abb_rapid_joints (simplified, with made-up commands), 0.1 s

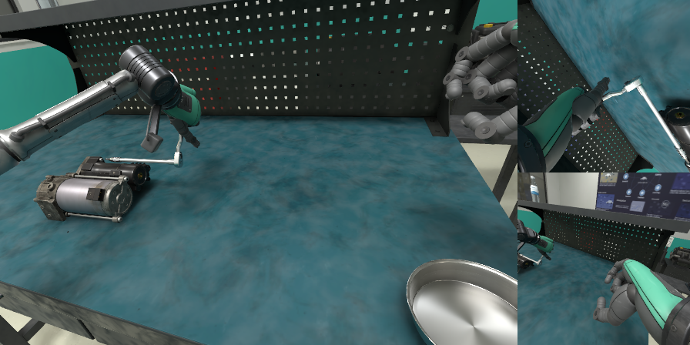R joints 119 63 -76 119 82 -46 59, 561 -68 1040, 18 59 -78, 91 20 36, 17, tips 17 25 107, 17 70 108, 6 44 74, -10 40 66, -21 39 60. L joints 111 55 -79 81 48 -68 -45, 733 432 954, 40 82 -40, -69 56 45, 0, tips 64 -96 79, 23 -42 58, 6 -39 53, -12 -38 47, -29 -40 45. Torso joints 108. Head 19 13. Camera 235 31 1156, 80 32 -51, 31 -95 -10
T_ROB_R: MoveAbsJ [118.7,63.2,-75.6,119.4,82.0,-45.6,58.5], v10, fine, tool0;
T_ROB_R: g_MoveTo 17.1;
T_ROB_R: Set_thumb [16.6,24.5,106.8];
T_ROB_R: Set_index [16.9,69.7,108.0];
T_ROB_R: Set_middle [6.4,43.7,74.2];
T_ROB_R: Set_ring [-9.9,40.2,66.2];
T_ROB_R: Set_little [-21.1,38.8,59.7];
T_ROB_L: MoveAbsJ [110.7,55.4,-78.6,81.3,47.9,-67.6,-45.5], v10, fine, tool0;
T_ROB_L: g_MoveTo 0.0;
T_ROB_L: Set_thumb [63.9,-96.3,79.3];
T_ROB_L: Set_index [22.7,-41.9,57.9];
T_ROB_L: Set_middle [5.9,-39.3,52.7];
T_ROB_L: Set_ring [-11.9,-38.2,47.5];
T_ROB_L: Set_little [-29.0,-40.2,44.5];
Set_torso [107.9];
Set_head [19.0,13.3];

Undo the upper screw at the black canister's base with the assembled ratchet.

T_ROB_R: MoveAbsJ [118.7,63.3,-75.6,119.5,82.0,-45.6,58.5], v10, fine, tool0;
T_ROB_R: g_MoveTo 17.2;
T_ROB_R: Set_index [17.3,69.3,107.5];
T_ROB_R: Set_middle [6.4,44.0,74.4];
T_ROB_R: Set_little [-20.8,38.7,59.7];
T_ROB_L: MoveAbsJ [110.6,55.5,-78.7,81.6,47.6,-67.9,-45.6], v20, fine, tool0;
T_ROB_L: Set_thumb [64.1,-96.1,79.6];
T_ROB_L: Set_index [22.7,-44.4,56.0];
T_ROB_L: Set_middle [5.6,-43.0,53.2];
T_ROB_L: Set_ring [-12.2,-40.0,45.9];
T_ROB_L: Set_little [-29.6,-41.7,43.9];
Set_head [19.0,13.4];
